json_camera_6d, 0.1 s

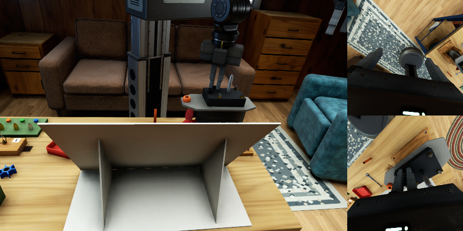R 124 -93 672, -8 84 53, 95 23 -22, 9. L 553 -291 759, -8 84 54, -79 27 -55, 110. Base. Camera 484, 8 -84 -54
{"right": {"position": [0.124, -0.093, 0.672], "rotation": [0.304, -0.488, 0.818, 0.949, 0.230, -0.215], "gripper": 0.009}, "left": {"position": [0.553, -0.291, 0.759], "rotation": [0.604, 0.471, -0.643, -0.793, 0.270, -0.547], "gripper": 0.110}, "base": [0.000, 0.000, 0.000]}

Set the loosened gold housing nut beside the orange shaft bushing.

{"right": {"position": [0.124, -0.093, 0.672], "rotation": [0.244, -0.502, 0.830, 0.966, 0.200, -0.163], "gripper": 0.000}, "left": {"position": [0.553, -0.291, 0.759], "rotation": [0.604, 0.470, -0.643, -0.793, 0.270, -0.547], "gripper": 0.110}, "base": [0.000, 0.000, 0.000]}
